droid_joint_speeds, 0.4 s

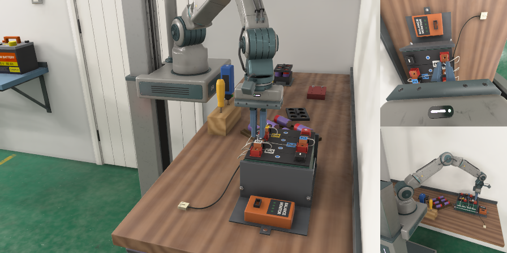R joints 39 54 -26 70 24 61 22, 442 -515 182, 0 -1 -100, -100 -1 0, 9. Torso joints 597. Base. Camera 616 -1373 583, -35 85 -40, 93 36 -6

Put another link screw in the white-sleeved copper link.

[0.04, 0.07, 0.01, -0.05, 0.01, -0.02, -0.02, 1.00, 0.000, 0.000, 0.000, 0.000]
